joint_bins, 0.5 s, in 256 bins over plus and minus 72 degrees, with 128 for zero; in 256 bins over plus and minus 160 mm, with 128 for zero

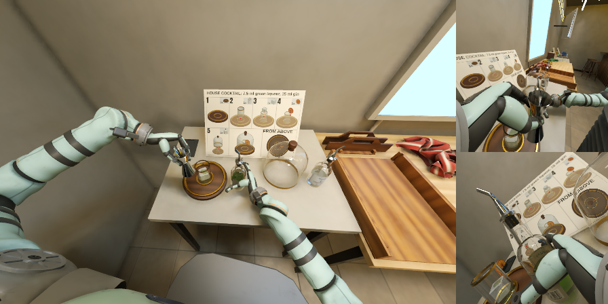R joints 14 10 -39 100 17 -18 91, 439 88 73, 14 98 -13, 99 -14 0, 81, tips 13 -31 90, 18 109 90, 3 110 91. L joints 20 75 -11 116 145 -71 26, 364 213 218, -45 -62 -64, -80 60 -1, 6, tips 13 -26 104, 13 -52 105, 6 -38 53. Torso joints 278. Base. Head 13 43. Camera 119 20 564, 65 16 -74, 22 -98 -2

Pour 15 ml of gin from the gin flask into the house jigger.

126 140 130 139 135 126 130 255 128 136 134 128 123 131 129 124 130 128 128 128 128 128 128 128 0 128 128 128 128 128 128 128 128 128 128 128 128 128 128 128
